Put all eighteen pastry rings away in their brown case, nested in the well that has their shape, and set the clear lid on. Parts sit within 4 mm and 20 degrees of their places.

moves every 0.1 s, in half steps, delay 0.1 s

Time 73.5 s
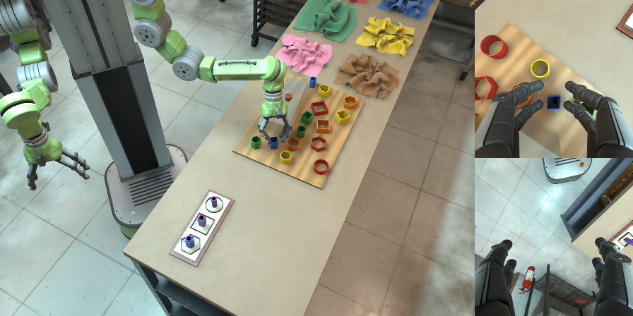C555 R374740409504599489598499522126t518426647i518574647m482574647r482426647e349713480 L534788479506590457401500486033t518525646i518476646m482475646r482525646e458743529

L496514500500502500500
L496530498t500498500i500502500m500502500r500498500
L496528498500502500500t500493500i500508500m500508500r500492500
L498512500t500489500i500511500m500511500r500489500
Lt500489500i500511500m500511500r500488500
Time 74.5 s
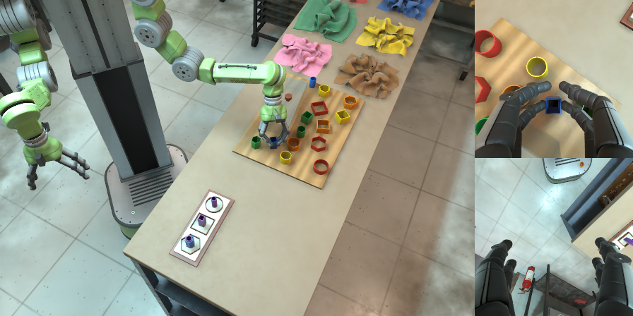C555 R374740409504599489598499522126t518426647i518574647m482574647r482426647e349713480 L534793478505590457401500488006t518513644i518491642m482481646r482518646e457743529

Lm500511496
L498498502
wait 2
L494480495
L485460486500504500500e500500496
L466452462500510500500e495500491
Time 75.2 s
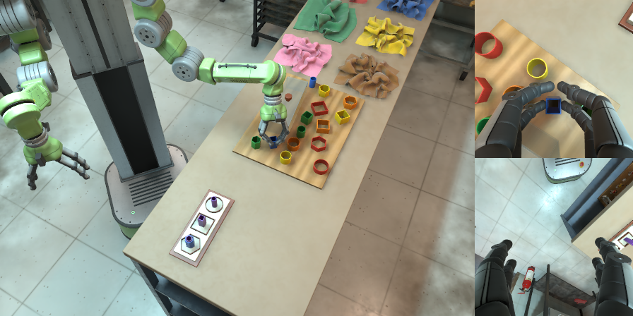C555 R374740409504599489598499522126t518426647i518574647m482574647r482426647e349713480 L533789477505590457401500488003t518512643i518493642m482481646r482518646e457743528

L449458438500514500500e490498485
L436468422498516500500e488496483
L431476418498518500500e488496481
L431480416500518502500e490498479
L431482416500518502500
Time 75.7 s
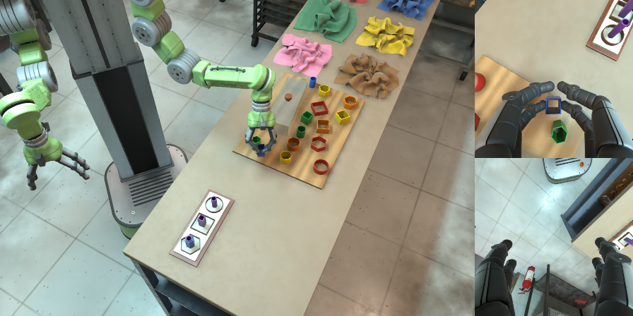C555 R374740409504599489598499522126t518426647i518574647m482574647r482426647e349713480 L518782457499590456400500502003t518512643i518493642m482481646r482518646e454743524

L431484416500518500500
L429484415498520500500
L429482415498520502500
L431482416498518502500
L431482416498518500500
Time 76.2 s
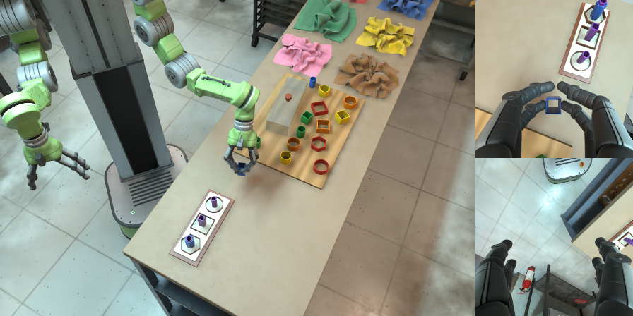C555 R374740409504599489598499522126t518426647i518574647m482574647r482426647e349713480 L500778435492590457402500519003t518512643i518493642m482481646r482518646e453741516

L431484416500518500500
L429482415500518502500
L429482415498518502500
L431484418498520500500
L433486418498518500500
